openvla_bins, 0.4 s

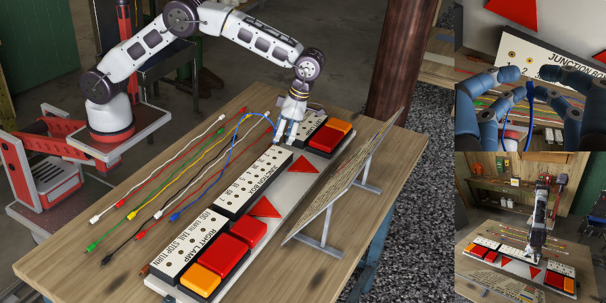R 166 -41 1441, -23 78 58, -15 56 -81, 20, tips 18 -18 131, 18 18 131, -18 11 144, -18 -12 144. Base. Camera 1807, 1 -80 -60

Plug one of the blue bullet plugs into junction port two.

128 137 134 129 126 132 39 128 128 128 128 128 128 128 128 128 128 128 128 128 128 128
